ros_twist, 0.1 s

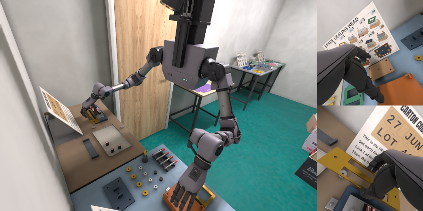R 461 -509 90, 0 0 -100, 99 -12 0, 54, tips 15 11 124, 23 80 125, 5 80 125, -12 42 56, -28 39 52. L 487 386 198, 0 0 -100, -100 0 0, 96, tips 15 12 123, 26 -105 124, 5 -106 125, -16 -106 122, -40 -102 103. Base. Camera 838 516 795, -65 -56 -51, -69 72 8

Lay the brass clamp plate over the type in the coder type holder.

right_twist: {linear: {x: -0.098, y: -0.198, z: 0.005}, angular: {x: 0.00, y: 0.00, z: 0.00}}
right_gripper: {position: 0.040}
right_thumb: {thumb_x: 0.000, thumb_y: 0.000, thumb_z: 0.000}
right_index: {index_x: 0.000, index_y: 0.000, index_z: 0.000}
right_middle: {middle_x: 0.000, middle_y: 0.000, middle_z: 0.000}
right_ring: {ring_x: 0.000, ring_y: 0.000, ring_z: 0.000}
right_little: {little_x: 0.000, little_y: 0.000, little_z: 0.000}
left_twist: {linear: {x: 0.000, y: 0.000, z: 0.000}, angular: {x: 0.00, y: 0.00, z: 0.00}}
left_gripper: {position: 0.096}
left_thumb: {thumb_x: 0.000, thumb_y: 0.000, thumb_z: 0.000}
left_index: {index_x: 0.000, index_y: 0.000, index_z: 0.000}
left_middle: {middle_x: 0.000, middle_y: 0.000, middle_z: 0.000}
left_ring: {ring_x: 0.000, ring_y: 0.000, ring_z: 0.000}
left_little: {little_x: 0.000, little_y: 0.000, little_z: 0.000}
cmd_vel: {linear: {x: 0.000, y: 0.000}, angular: {z: 0.00}}
